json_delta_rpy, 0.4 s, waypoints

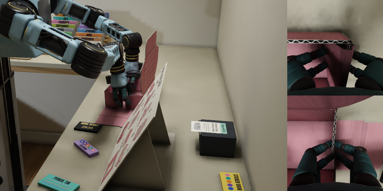R 417 -36 28, 21 -4 -98, -22 -98 -1, 0, tips 17 -10 130, 19 3 123, -19 7 127, -19 -7 127. L 442 183 9, 1 2 -100, 23 97 2, 33, tips 19 25 110, 19 -25 110, -19 -25 109, -19 25 109. Base. Camera 451 -1452 655, 3 92 -39, 100 -2 3

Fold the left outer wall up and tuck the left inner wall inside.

{"right": {"position": {"x": 0.0, "y": 0.0, "z": -0.6}, "rotation": {"roll": -0.3, "pitch": 0.5, "yaw": 0.0}, "thumb": {"thumb_x": -0.3, "thumb_y": 13.7, "thumb_z": -6.4}, "index": {"index_x": 0.0, "index_y": -10.6, "index_z": -5.8}, "middle": {"middle_x": 0.0, "middle_y": -12.4, "middle_z": -6.5}, "ring": {"ring_x": 0.0, "ring_y": 12.6, "ring_z": -6.5}}, "left": {"position": {"x": 0.4, "y": 0.3, "z": -0.8}, "thumb": {"thumb_x": 0.0, "thumb_y": 0.3, "thumb_z": 0.0}, "index": {"index_x": 0.0, "index_y": -1.5, "index_z": -1.0}, "middle": {"middle_x": 0.0, "middle_y": -0.4, "middle_z": 0.2}, "ring": {"ring_x": 0.0, "ring_y": 0.7, "ring_z": 0.0}}, "base": {"forward": 0.0, "left": -0.1, "turn_left": 0.0}}
